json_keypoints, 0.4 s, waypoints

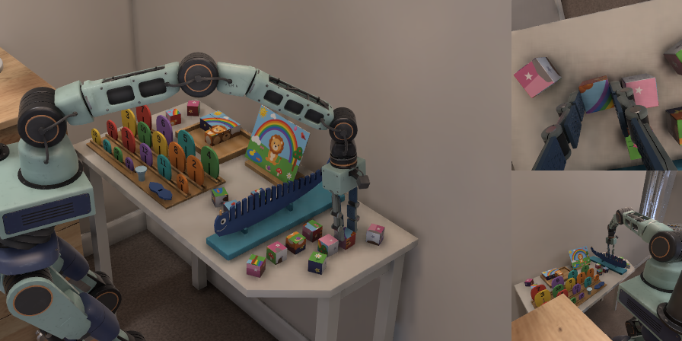R 663 -306 50, 4 -12 -99, -96 -29 0, 35. Base. Camera -292 -1671 1312, 38 74 -55, 89 -45 1
{"arm": {"points": [659.0, -290.8, 168.6, 689.7, -297.5, 49.6, 637.2, -313.6, 49.6]}, "base": [0.0, 0.0, 0.000]}

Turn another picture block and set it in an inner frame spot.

{"arm": {"points": [617.8, -220.7, 269.6, 646.1, -217.0, 150.9, 612.7, -247.3, 150.5]}}
